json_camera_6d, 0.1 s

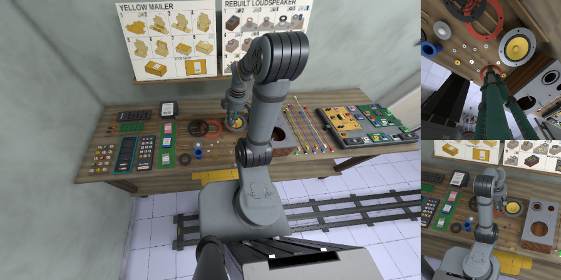R 115 -93 764, 0 53 85, 6 -84 53, 20. Base. Camera 1612, 0 -53 -85
{"arm": {"position": [0.115, -0.093, 0.764], "rotation": [-0.998, -0.051, 0.032, 0.060, -0.844, 0.533], "gripper": 0.020}, "base": [0.000, 0.000, 0.000]}

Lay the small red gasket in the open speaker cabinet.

{"arm": {"position": [0.164, -0.116, 0.778], "rotation": [-0.998, -0.048, 0.037, 0.060, -0.847, 0.529], "gripper": 0.020}, "base": [0.000, 0.000, 0.000]}
